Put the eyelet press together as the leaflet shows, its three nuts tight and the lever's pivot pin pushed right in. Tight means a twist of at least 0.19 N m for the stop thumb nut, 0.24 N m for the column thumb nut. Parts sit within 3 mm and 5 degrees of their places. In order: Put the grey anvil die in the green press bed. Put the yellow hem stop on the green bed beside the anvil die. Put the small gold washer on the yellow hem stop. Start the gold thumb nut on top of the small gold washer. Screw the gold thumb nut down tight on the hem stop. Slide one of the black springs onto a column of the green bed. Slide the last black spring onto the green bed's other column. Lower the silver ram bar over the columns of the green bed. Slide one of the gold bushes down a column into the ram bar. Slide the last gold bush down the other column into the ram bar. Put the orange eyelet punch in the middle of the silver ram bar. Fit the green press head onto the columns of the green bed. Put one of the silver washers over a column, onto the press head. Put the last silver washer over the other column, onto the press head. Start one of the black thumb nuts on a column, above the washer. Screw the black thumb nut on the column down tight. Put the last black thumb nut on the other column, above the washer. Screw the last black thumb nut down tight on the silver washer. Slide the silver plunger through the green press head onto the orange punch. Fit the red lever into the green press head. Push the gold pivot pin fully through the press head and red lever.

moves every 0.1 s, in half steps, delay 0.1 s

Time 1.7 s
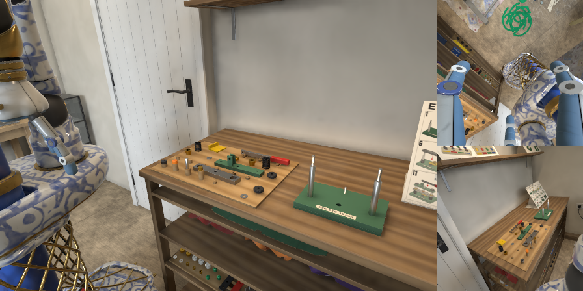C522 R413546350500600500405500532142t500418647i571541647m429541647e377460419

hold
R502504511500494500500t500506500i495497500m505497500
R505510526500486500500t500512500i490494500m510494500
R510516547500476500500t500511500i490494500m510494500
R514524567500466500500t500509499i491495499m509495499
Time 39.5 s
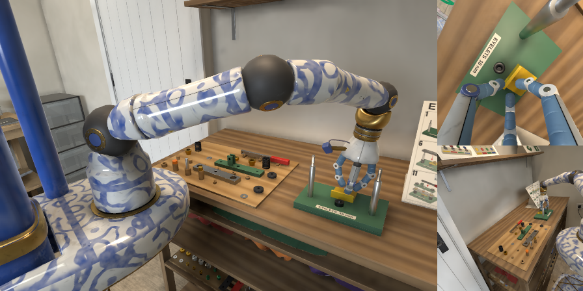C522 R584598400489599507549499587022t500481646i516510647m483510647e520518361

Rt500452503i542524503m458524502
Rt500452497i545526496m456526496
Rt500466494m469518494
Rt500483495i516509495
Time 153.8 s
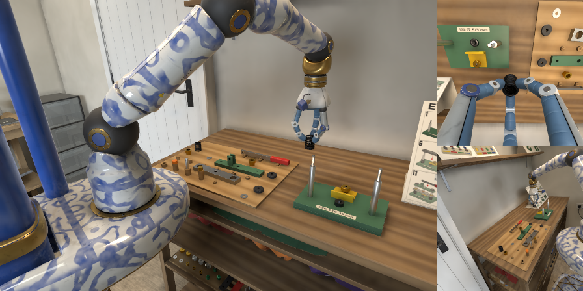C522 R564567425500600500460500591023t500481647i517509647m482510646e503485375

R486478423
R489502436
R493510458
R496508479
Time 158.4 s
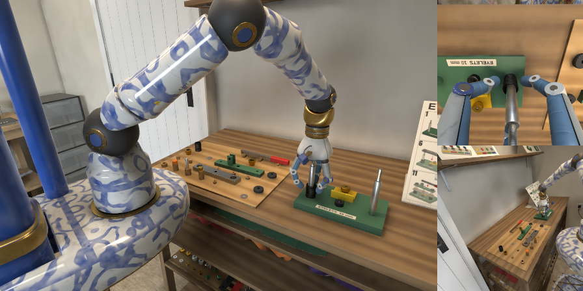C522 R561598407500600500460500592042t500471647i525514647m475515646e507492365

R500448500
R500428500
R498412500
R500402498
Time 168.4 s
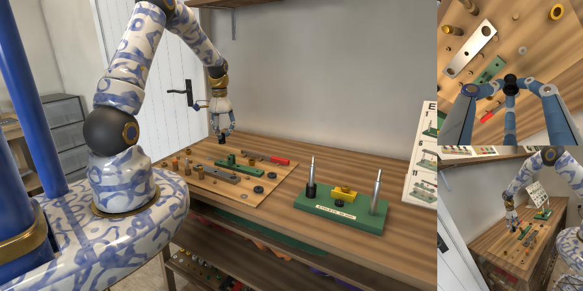C522 R502583479500600500533500594023t500481647i518510647m484510646e464474422

R572472422500484500500
R572472422498484500500
R574472424498482500500
R574474424498482500500
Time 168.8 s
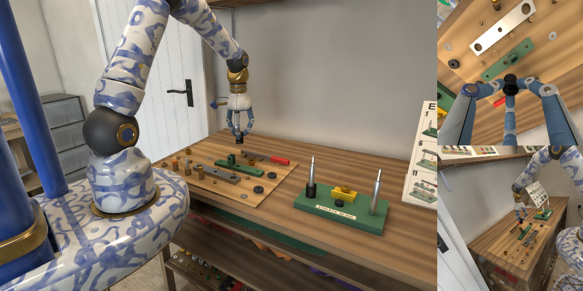C522 R518576462500600501520499598023t500481647i518510647m484510646e470470412

R574472422498484500500
R574472422500484500500
R572472422500482500500
R572474422498482500500
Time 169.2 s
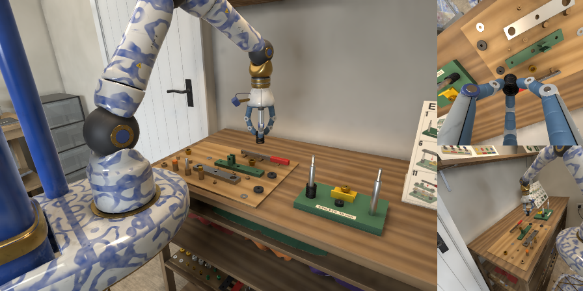C522 R534571445500600501507499600023t500481647i518510647m484510646e475469404

R574472424498484498500
R574472424500484498500
R574472422500482500500
R574474422500482500500
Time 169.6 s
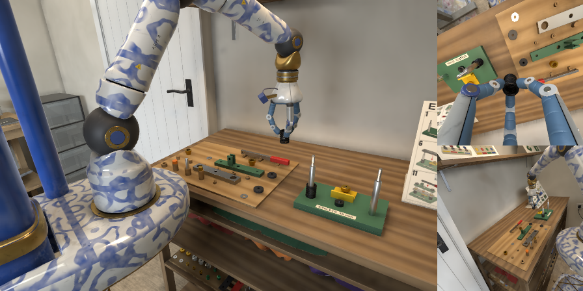C522 R551564428500600501493499600023t500481647i518510647m484510646e482471398

R574478422498484500500e537520481
R574480422498484498500i485489491m513494494e541524482
R574484422500482498500
R575488420500482498500
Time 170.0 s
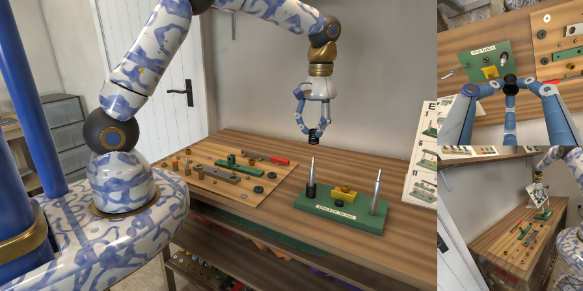C522 R567560411500600500480500598023t500481647i518510647m484510646e492477393

R575494418500484498500
R575500420500484498500
R569512427498484498500
R561520435498486498500
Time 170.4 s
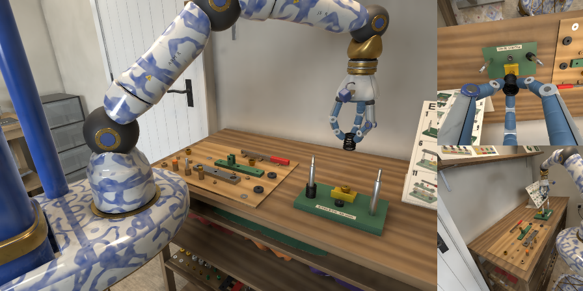C522 R584559393500600501467499595023t500481647i518510647m484510646e505488386

R546522451500490500500
R532520466500492500500
R516510485
R505502497
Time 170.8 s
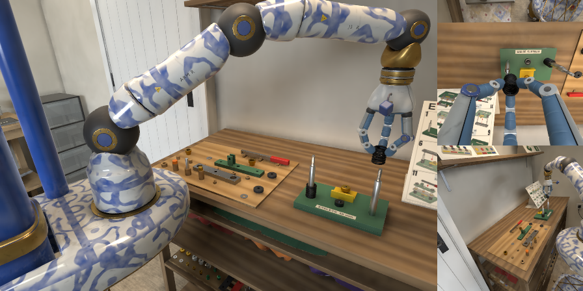C522 R593564383499600500460499592023t500481647i518510647m484510646e512497381

hold
hold
R500516500500500498500
R500536498
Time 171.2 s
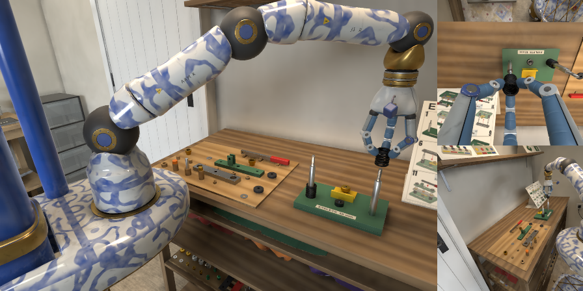C522 R593564383500600500460500592023t500481647i518510647m484510646e512497382

R500554498
R500566500
R500574502
R500574502
